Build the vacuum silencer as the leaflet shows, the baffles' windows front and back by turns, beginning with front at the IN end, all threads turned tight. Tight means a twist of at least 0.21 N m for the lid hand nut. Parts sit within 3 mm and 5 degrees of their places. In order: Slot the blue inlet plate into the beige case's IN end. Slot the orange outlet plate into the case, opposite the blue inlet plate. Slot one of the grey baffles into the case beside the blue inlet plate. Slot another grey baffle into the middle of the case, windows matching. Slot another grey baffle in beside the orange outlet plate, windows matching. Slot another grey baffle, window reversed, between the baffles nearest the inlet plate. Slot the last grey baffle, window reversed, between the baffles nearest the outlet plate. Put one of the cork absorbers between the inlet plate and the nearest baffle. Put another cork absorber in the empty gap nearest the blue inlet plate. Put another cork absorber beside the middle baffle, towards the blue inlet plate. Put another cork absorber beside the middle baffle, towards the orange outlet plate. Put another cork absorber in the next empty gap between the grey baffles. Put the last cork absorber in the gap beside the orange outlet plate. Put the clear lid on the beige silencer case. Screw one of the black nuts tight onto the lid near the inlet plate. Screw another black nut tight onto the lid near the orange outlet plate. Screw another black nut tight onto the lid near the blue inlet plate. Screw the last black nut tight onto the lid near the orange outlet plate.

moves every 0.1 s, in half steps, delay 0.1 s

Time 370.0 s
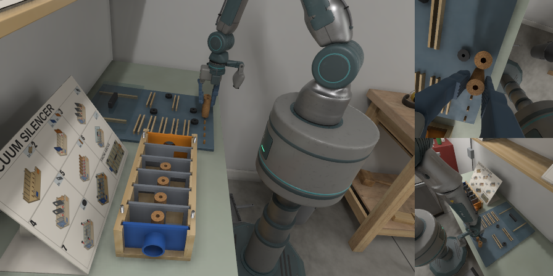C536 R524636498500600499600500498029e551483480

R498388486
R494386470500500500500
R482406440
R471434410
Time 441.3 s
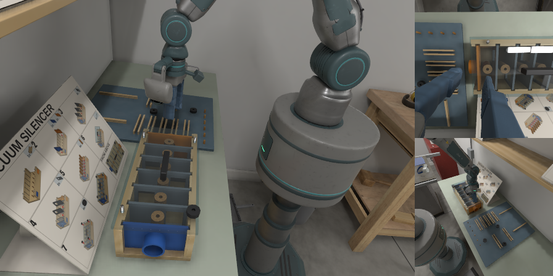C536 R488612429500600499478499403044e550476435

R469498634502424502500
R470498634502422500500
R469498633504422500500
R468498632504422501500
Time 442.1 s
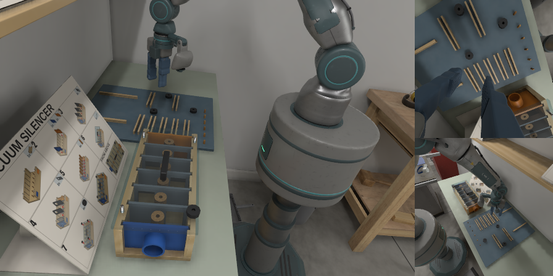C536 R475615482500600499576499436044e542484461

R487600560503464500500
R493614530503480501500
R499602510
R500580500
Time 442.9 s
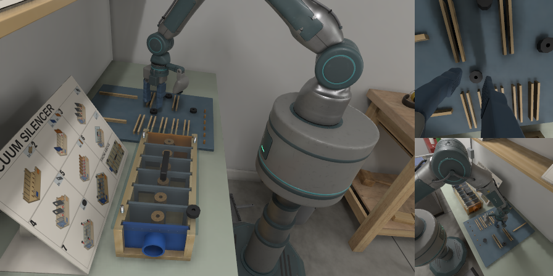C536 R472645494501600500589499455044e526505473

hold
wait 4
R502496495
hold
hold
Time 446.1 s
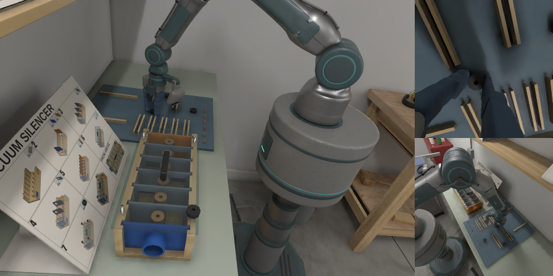C536 R470654493500600500580500440030e522511473

R502434499
R503408498
R503382493500496500500
R502374486500490500500
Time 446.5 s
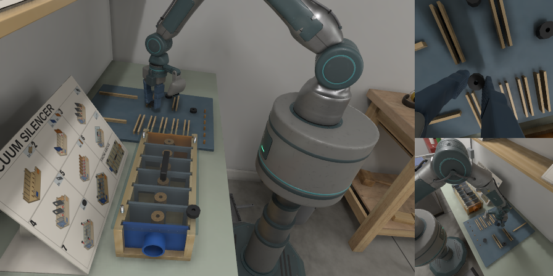C536 R470642493500600500580500440030e527503472

R503386466499472498500
R502412443499452498500
R502446417501430497500
R500472401502416499500
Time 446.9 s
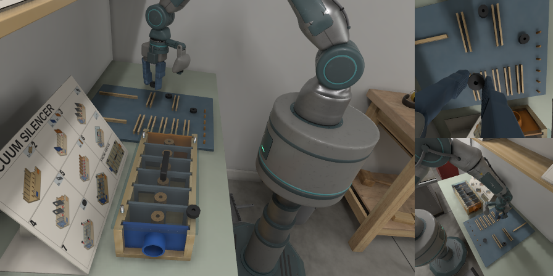C536 R471620487500600500590500457031e537489465

R502490391500408500500
R503496391498404500500
R504498390498404500500
R503498390500404500500
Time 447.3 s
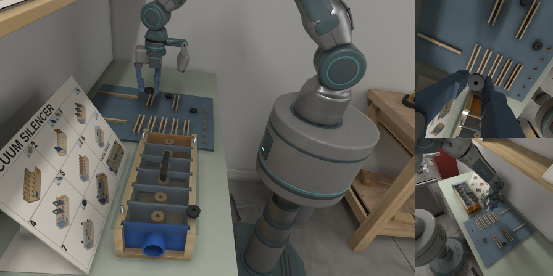C536 R470617466500600500598500520031e538485454

R504498389500404500500
R504498392498404499500
R503498398499410499500
R503502406498418501500
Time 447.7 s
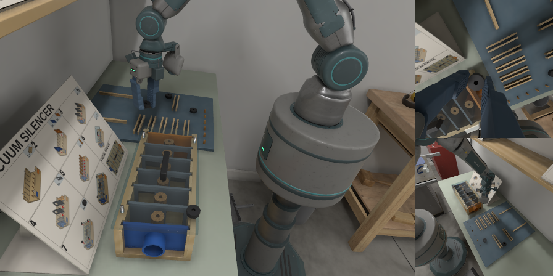C536 R471617443500600501562499578031e538485443

R503514427498436501500
R503526452498456501500
R501528479498478501500
R501522494
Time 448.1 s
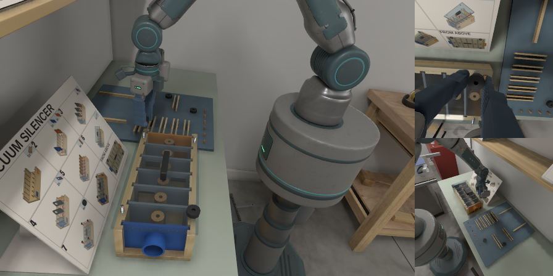C536 R471620427500600500519500598030e537487435

R504514501
R504508501500500500500
R502502502
hold
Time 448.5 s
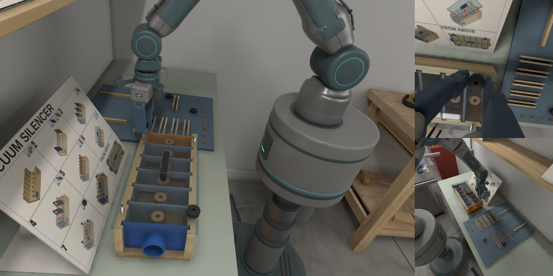C536 R471624426500600500516500599030e535489434

hold
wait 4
R503498504
hold
R503498504
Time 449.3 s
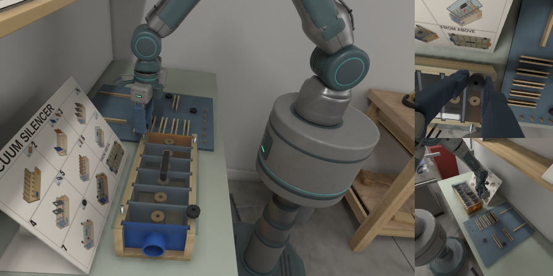C536 R471624426500600500516500599030e535489434

hold
hold
R504500499
R506504497
R506504497
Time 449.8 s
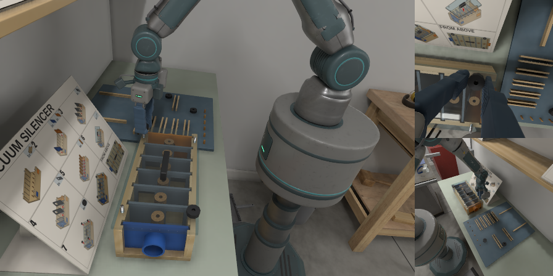C536 R471624426500600500516500599030e534489434

R504502499
R502504502
R502508502
R502508502
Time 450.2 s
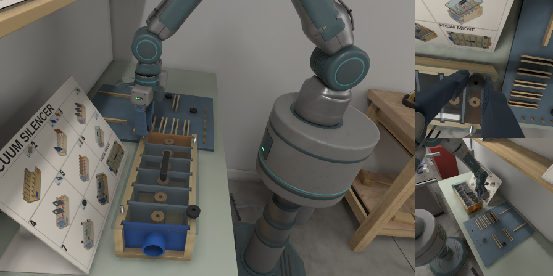C536 R471626426500600500516500599030e534489434

R502506502
R502504502
hold
hold
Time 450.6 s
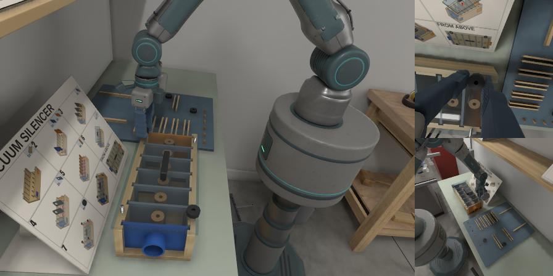C536 R471627426500600500516500599030e533490434

R504498499500526500500
R508498499500556500500
R511498496500588500500
R513498493498610501500
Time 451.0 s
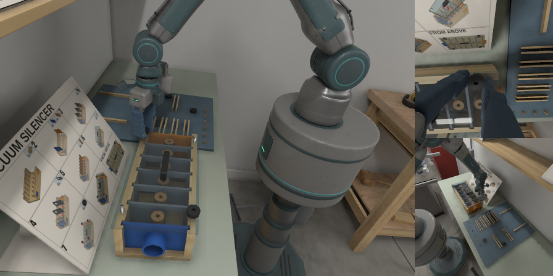C536 R472627426500600500541500591030e533490434

R510498490498620501500
R508498488498622501500
R505498486497622500500
R501498487497622501500
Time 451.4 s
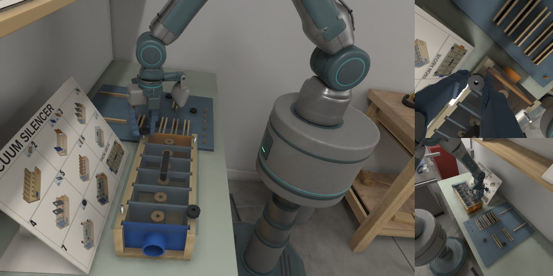C536 R474627423500600501596500529030e534489432

R498498487498620502500
R496498490498620502500
R492498492499622502500
R490498494498622501500
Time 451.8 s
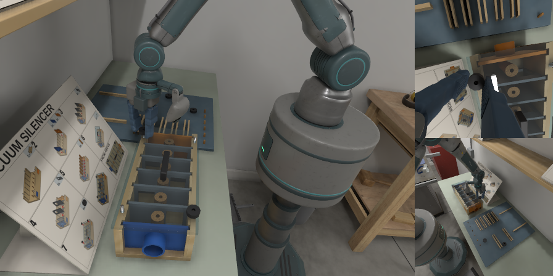C536 R473627420500600501584500445030e534490430

R489498496498622501500
R487498500499622502500
R488498503499622502500
R488498507500620502500
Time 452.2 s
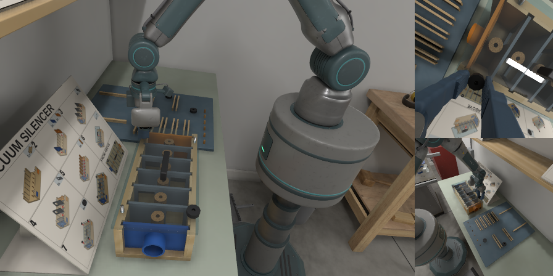C536 R470627419501600500511500401030e533491430

R490498510500620502500
R490498512500622502500
R494498516501622502500
R496498518501622502500
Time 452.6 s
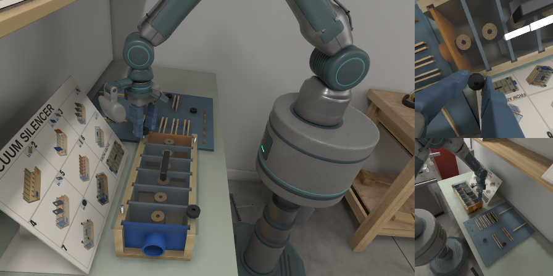C536 R467627420501600500431500427030e531493430

R500496518502620501500
R503496520499620502500
R507496519499622502500
R509496519502622500500
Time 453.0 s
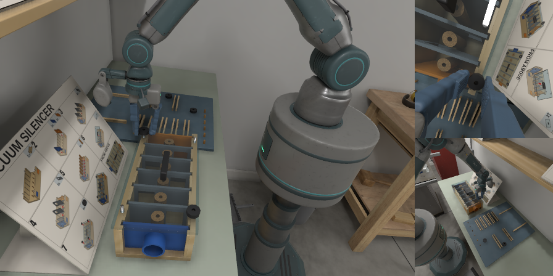C536 R466628423500600499400500506030e531493432

R513496516502620500500
R514496514502616499500
R514496510500600500500
R513496507500576500510
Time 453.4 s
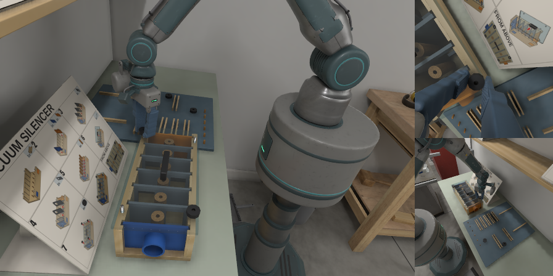C536 R468628426500600500438500579030e532492433

R509496504501542498508
hold
R503498499500502500500
R502498501500498500500
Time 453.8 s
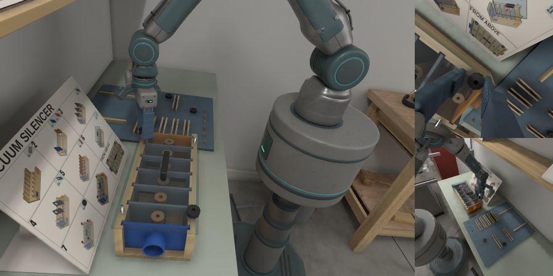C536 R469627426500600500461500592038e532491434

R497498501500484500500
R493498501500464500500
R490498497500430500500
R491498492500398500500
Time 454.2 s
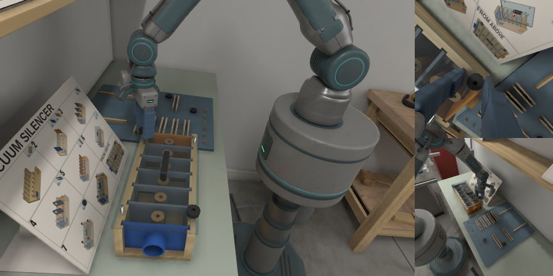C536 R468627426500600500446500584038e532492434

R493498487500380500500
R493498485500378500500
R498498483500378500500
R504498482500378500500
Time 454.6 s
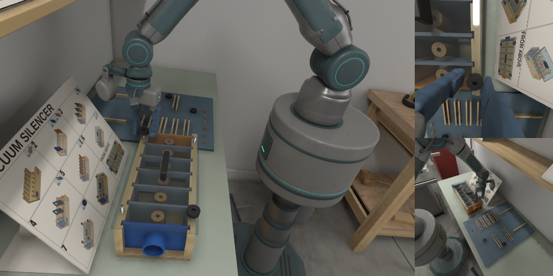C536 R466628423500600500401500516038e531493432

R507498484500376500500
R511498486500376500500
R514498488500378500500
R517498490500378500500
